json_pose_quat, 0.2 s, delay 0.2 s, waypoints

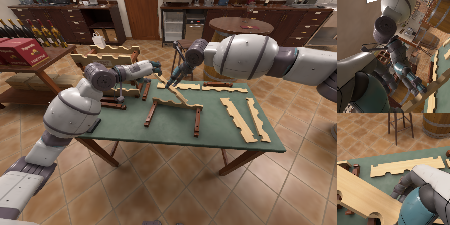R 782 44 173, -21 60 -77, 85 -28 -44, 60, tips 21 17 153, 30 97 155, 6 97 154. L 727 131 257, 69 -23 -69, -28 79 -55, 42, tips 22 -27 154, 30 -90 154, 6 -90 155. Base. Head 5 50. Camera 211 6 593, 64 5 -77, 8 -100 0
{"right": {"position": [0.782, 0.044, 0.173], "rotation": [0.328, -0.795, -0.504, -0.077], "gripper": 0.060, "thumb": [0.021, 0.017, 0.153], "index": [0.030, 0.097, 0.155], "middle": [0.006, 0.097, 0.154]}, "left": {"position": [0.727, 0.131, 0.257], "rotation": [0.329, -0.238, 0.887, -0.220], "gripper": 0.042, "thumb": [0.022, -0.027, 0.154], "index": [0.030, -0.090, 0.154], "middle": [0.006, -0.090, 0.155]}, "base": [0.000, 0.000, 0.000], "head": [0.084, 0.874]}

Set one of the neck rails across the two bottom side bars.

{"right": {"position": [0.758, 0.054, 0.189], "rotation": [0.427, -0.794, -0.423, -0.094], "gripper": 0.045, "thumb": [0.023, 0.047, 0.148], "index": [0.029, 0.078, 0.152], "middle": [0.006, 0.088, 0.152]}, "left": {"position": [0.729, 0.115, 0.256], "rotation": [0.348, -0.227, 0.879, -0.233], "gripper": 0.043, "index": [0.030, -0.090, 0.155], "middle": [0.006, -0.089, 0.154]}, "head": [0.069, 0.864]}
